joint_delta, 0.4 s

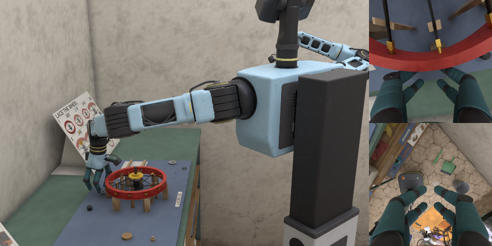R joints 112 88 -85 127 -72 111 -48, 332 -340 333, 0 0 -100, 1 -100 0, 13, tips 19 -14 131, 19 15 131, -19 15 131, -19 -14 131. L joints 75 54 -95 68 -97 66 141, 551 406 47, 9 6 -99, -56 83 0, 26, tips 19 21 131, 19 -21 131, -19 -21 131, -19 21 131. Torso joints 754. Base. Camera -688 904 683, 77 -56 -30, -59 -81 -2

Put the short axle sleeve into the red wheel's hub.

Rt500501500i500500500m500499500 L482488498482498480497501i500500500m500501500r500499500 B500500500
